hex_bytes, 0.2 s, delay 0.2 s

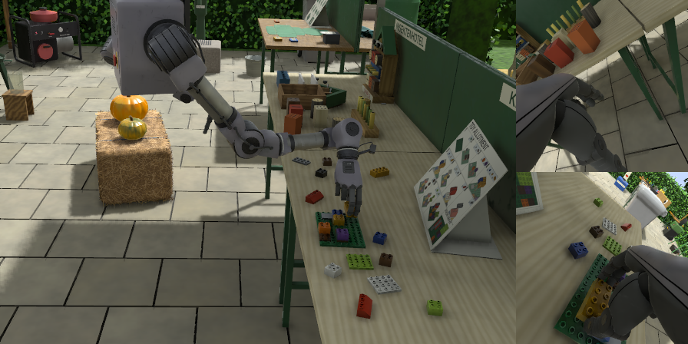R 309 761 1497, 0 100 0, 1 0 -100, 57, tips 15 11 124, 24 84 125, 5 84 125, -12 43 56, -28 40 51. L -128 793 2205, 0 100 0, -95 0 -30, 96, tips 15 12 123, 26 -105 124, 5 -106 125, -16 -106 122, -40 -102 103. Base. Camera 819, 2 40 91, 100 -4 0

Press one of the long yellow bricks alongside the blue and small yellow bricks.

7FB7FE8138008008008DB800800800800800800800800800800800800800800800800800800800800800000800800800800800800800800800800800800800800800800800800
